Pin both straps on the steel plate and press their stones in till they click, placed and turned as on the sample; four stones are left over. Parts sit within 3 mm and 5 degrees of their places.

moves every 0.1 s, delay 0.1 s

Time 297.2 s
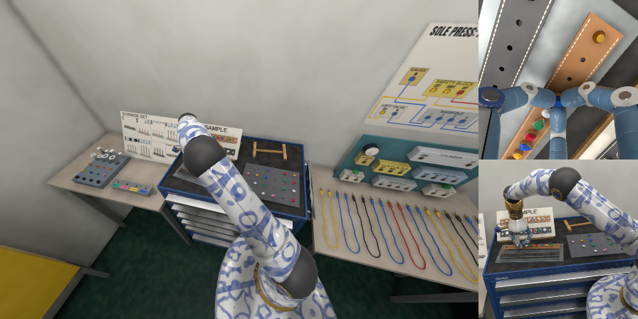C548 R450653380500600500535500594008t500488633i510506633m489506633e482564310

R500511500
R500511500t500502500
Rt500503499m505497498
hold
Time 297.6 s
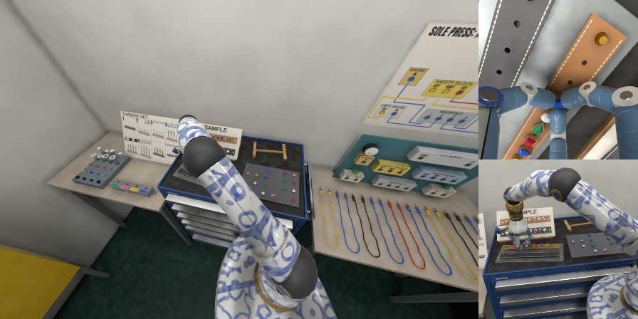C548 R449654381500600500535500594009t500488631i511506631m489507631e481564311

hold
R501505500t500502500i497499499m503498499
R501500500t500500501i499500500m501500500
R501499500t500499500i501501500m499501500
R500498500t500498500i502501500m498501500
Rt500497500m497502500
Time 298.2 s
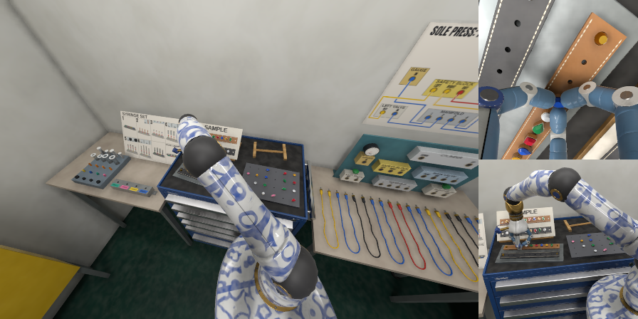C548 R450654380500600500535500594010t500487631i511506631m488507631e482564311

R501497500t500495500i504503500m497502500
R504488499t500496501i504503501m497502501
R510478499500499500500t500497501
R528476497500497500500i502501501m498501501
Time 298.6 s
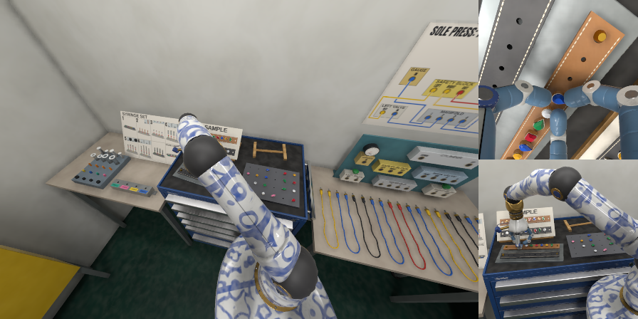C548 R450651380500600500535500594018t500483632i514508631m485509631e482563310

R546481495500495500500
R558489493500494500500t500499500e525473489
R560496493500494500500e525478491
R560500493499493499500e526481494
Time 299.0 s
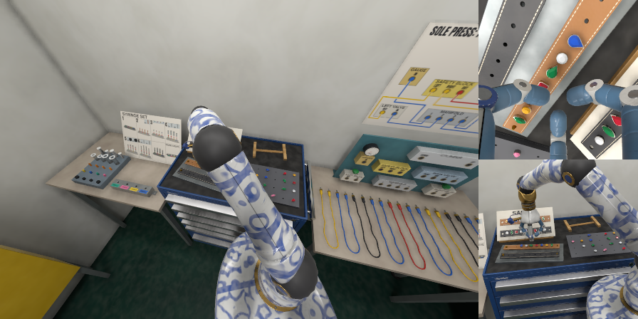C548 R467644379499600501529500596021t500482632i516509632m484510632e491552306

R562500493499493499500e527483496
R561500493499493499500e526485496
R561500493500492499500e526487497
R561500493500492499500e525489497
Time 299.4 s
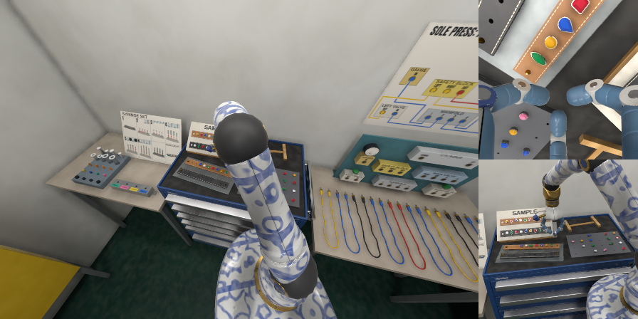C548 R493644376500600500519500598021t500481632i516509632m484510632e503544304

R560499493499493500500e523491498
R560499493499493500500
R560500493500493499500
R561500493500493499500
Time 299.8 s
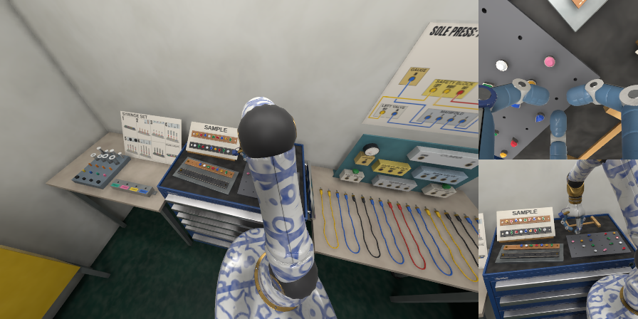C548 R518643373499600500507500600021t500481632i516509632m484510632e513540303

R560500493500494499500
R557502493500494499500
R552505494500495499500
R538510495500497499500
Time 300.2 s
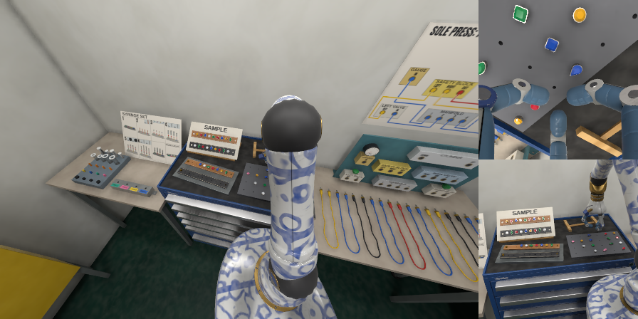C548 R544644371500600500497500600021t500481632i516509632m484510632e523539304

R525514497499498500500
R512510499
R504503500500500499500
hold
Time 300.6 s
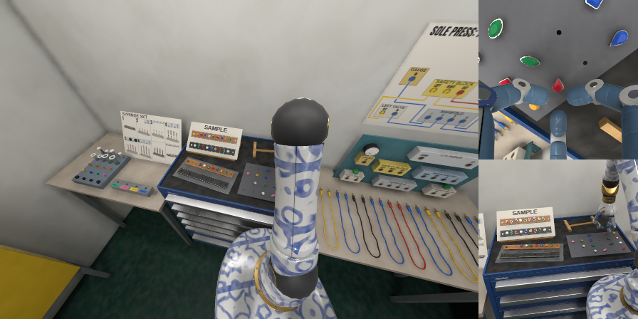C548 R556649369499600499494501600021t500481632i516509632m484510632e527541308

hold
hold
hold
R499508500500503500500
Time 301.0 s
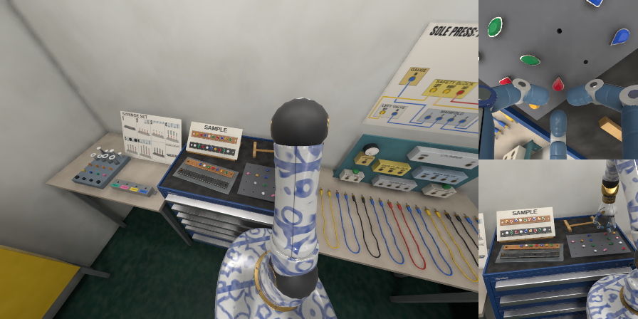C548 R556648369500600500494500600021t500481632i516509632m484510632e527541308

R499516500500506500500
R500517500
R501513500
R500507500
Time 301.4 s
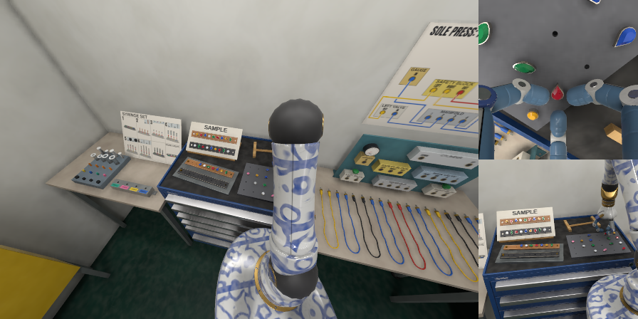C548 R556653369500600500499500600021t500481632i516509632m484510632e527542311

hold
hold
hold
Rt500505500i496498500m504498500
hold
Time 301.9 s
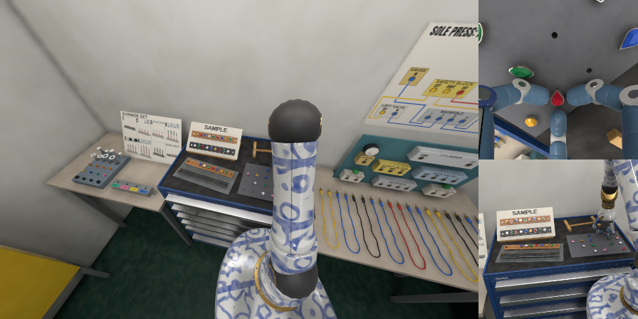C548 R556655370500600500499500600021t500481632i516509632m484510632e527543312

Rt500505500i496498500m504498500
Rt500504500i496498500m504497500
Rt500504500i496498500m504497500
Rt500504500i496497500m504497500
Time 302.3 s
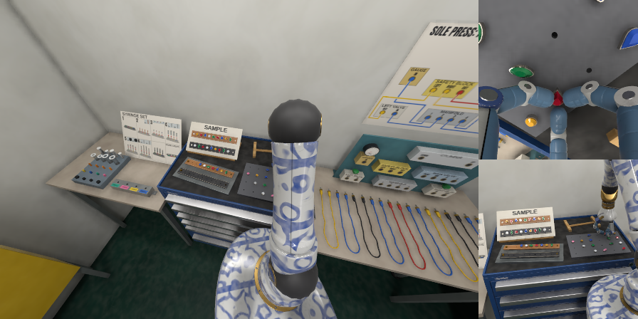C548 R556655370500600500499500600011t500487632i512507632m488507632e527543312

Rt500499500i498499500m504498500
Rt500501498i498498498m502499498
Rt500504497i495497496m505497496
Rm504498496
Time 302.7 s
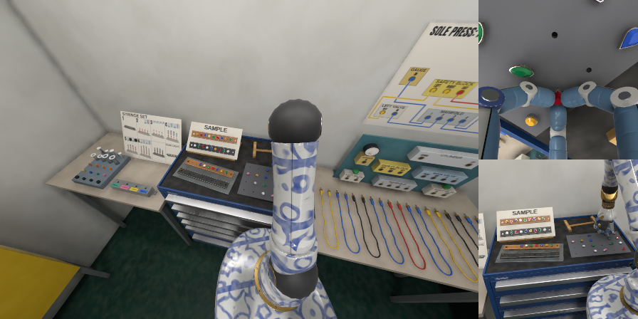C548 R556655370500600500499500600008t500487633i511506633m490505633e527543312

R499494500t500504498
R498483500
R488473502500498500500
R472468503500494500500
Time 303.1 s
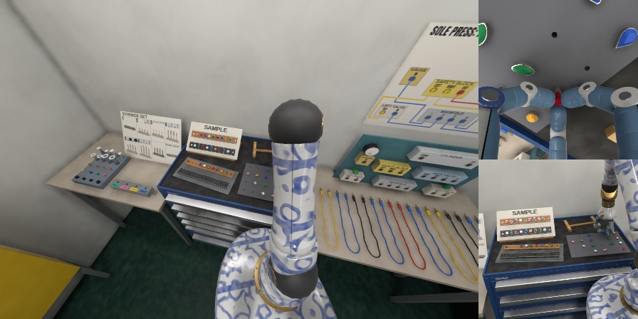C548 R555652370500600500499500600008t500488633i510506633m490506633e526542310

R457473505500492500500
R448486507500491501500e483497490
R443496508500490501500
R442500508499490500500
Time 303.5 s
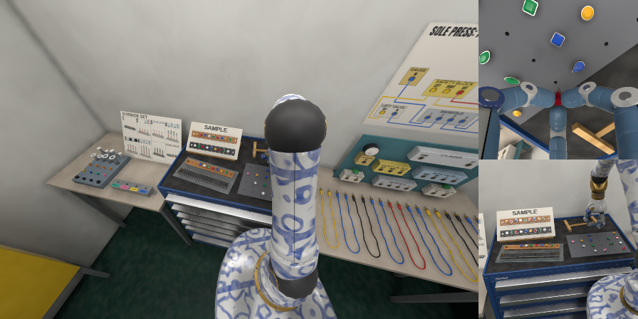C548 R539642372500600501489499599008t500488633i510506633m490506633e522539303

R442500507500490500500
R441500508500489501500
R440500508500488501500
R441500508500488500500
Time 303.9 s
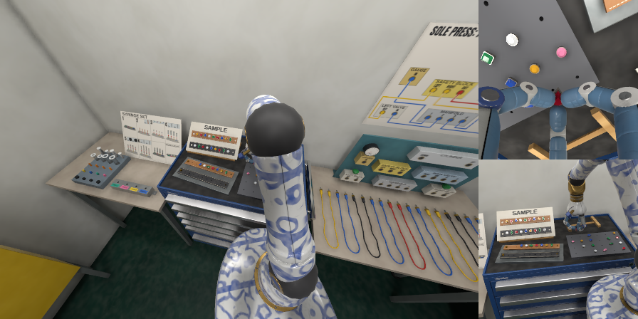C548 R514642374500600500474500596008t500488633i510506633m490506633e514540303

R442500507500489500500
R442500507500489501500
R442500508500489501500
R442500508500489501500
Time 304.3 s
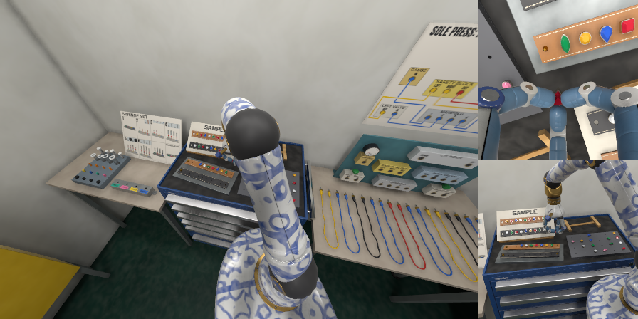C548 R489642377501600500458501591008t500488633i510506633m490506633e505544306

R442500507501489501500e475518508
R443500507501490501500e474521508
R443501507501491501500
R446503507500492501500
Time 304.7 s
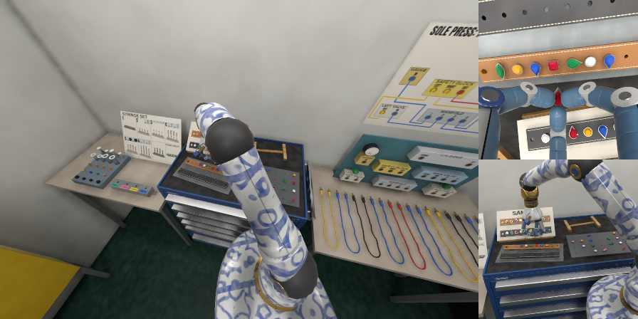C548 R464641380500600500444501583008t500488633i510506633m490506633e495552310

R456507506500494501500
R469512504501496501500
R483511502501498501500
R493505501
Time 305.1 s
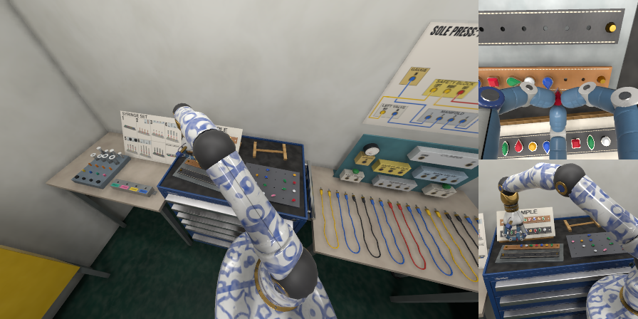C548 R446644382500600499437501577008t500488633i510506633m490506633e486563314

hold
hold
hold
R502508501
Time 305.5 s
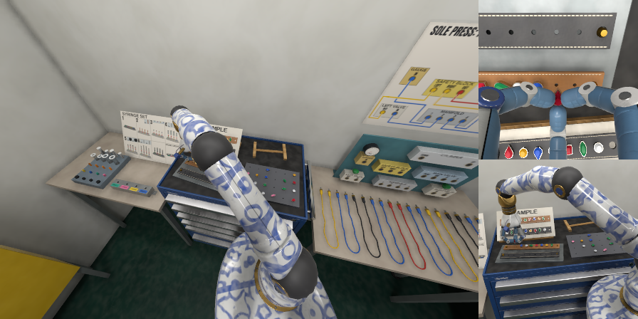C548 R443646382500600500436500577008t500488633i510506633m490506633e485564315

R502515501
R502515501
R501510500
R501505500
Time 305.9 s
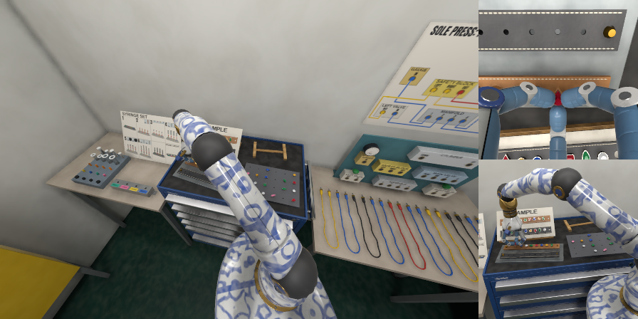C548 R444650383500600500436500577008t500488633i510506633m490506633e485566316

hold
hold
R500500500t500503498i496497496m504498498
R500501500t500502499i496497497m503498499
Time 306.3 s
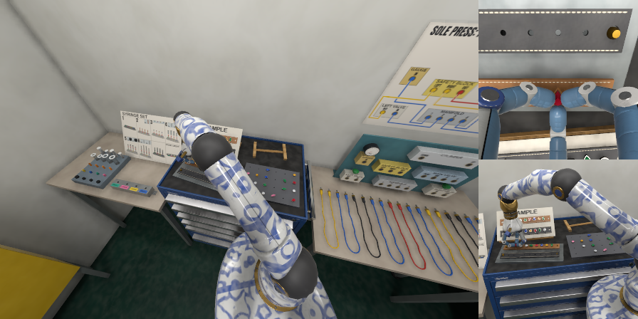C548 R444652383500600500436500577008t500487633i510506633m490506632e485566316

R500504500
R500507500m503498498
R500509500t500503498i496498497
R501512500
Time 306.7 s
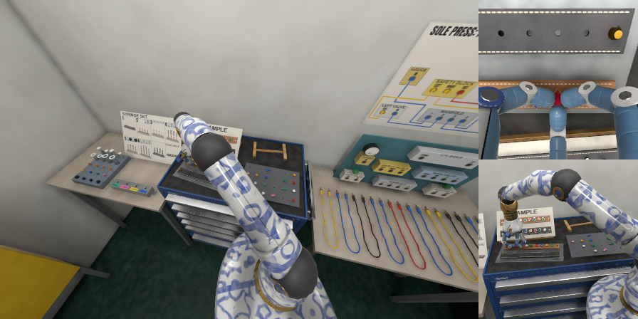C548 R444653383500600500436500577008t500487633i511506633m490506633e484566316

R500512500
Rt500504499i495497498m505497498
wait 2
R500505501t500502499i497498499m502499499
R500501501t500499500i499500500m501500500
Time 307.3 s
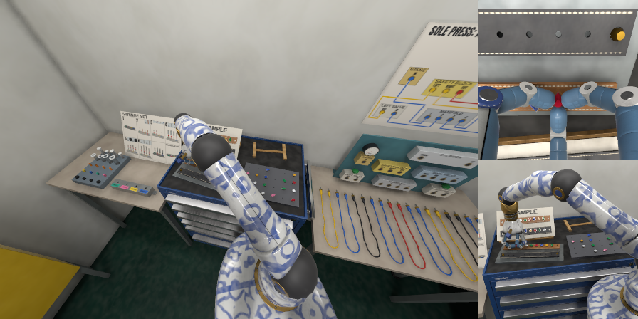C548 R444654383499600500436499577009t500487631i511506631m490506631e484567317

R500499501i501501500m499500500
Rt500498500i502501500m498501500
R500498500t500498500i503502500m497502500
R501496499t500497500i503502500m497502500
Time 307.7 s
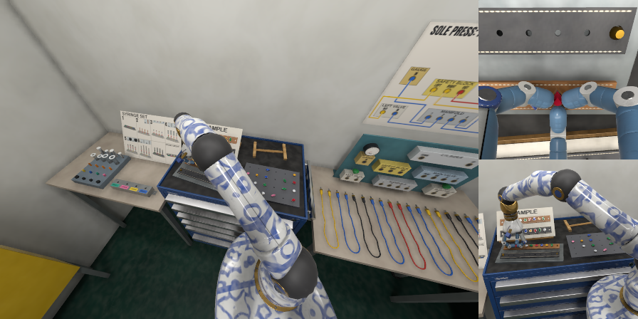C548 R444653383500600500436500577010t500486631i511507631m489506631e485566316

R504488499t500497500i503502500m497502500
R510479498t500497501i503501501m497502501
R526477494i502501501
R543481489m498501501
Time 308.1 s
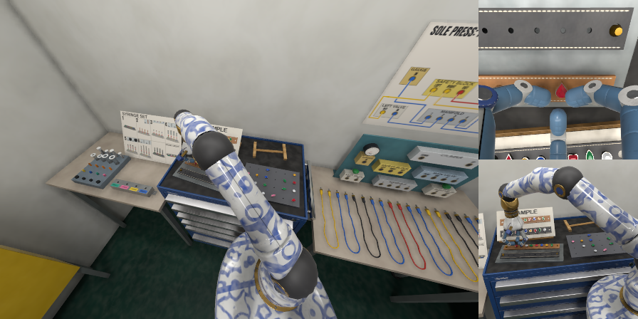C548 R446649382500600500436500577018t500483631i515509631m486508631e486563315

R554489487
R559495487e525472484
R558499487
R558500487
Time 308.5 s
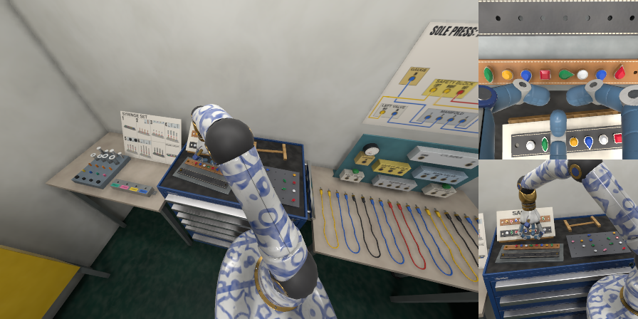C548 R467643378499600501436499577021t500482632i516509632m484509632e497550308

R559500487
R559500486
R557500486
R557500487
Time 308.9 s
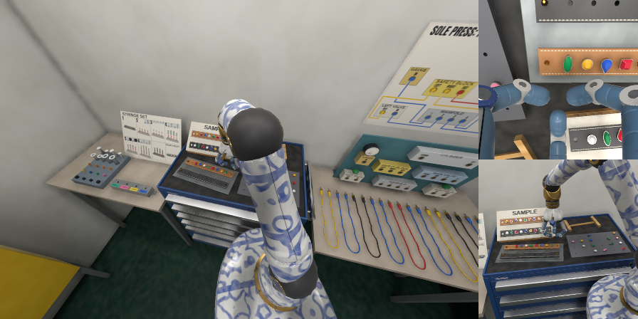C548 R492644372499600501436499577021t500481632i516509632m484509632e509542302

R555502487
R549505488
R537510491
R524513495
